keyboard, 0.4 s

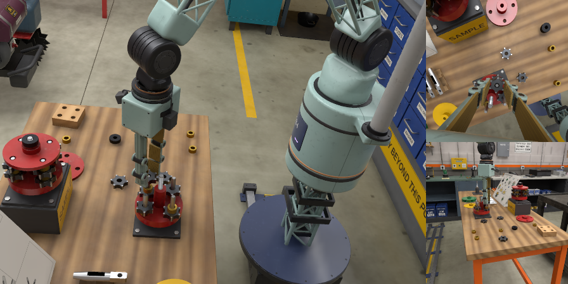R -58 797 836, 1 100 0, 47 0 88, 42. Camera 924, 8 63 77, 99 -13 0

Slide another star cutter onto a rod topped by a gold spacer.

> f24 x10
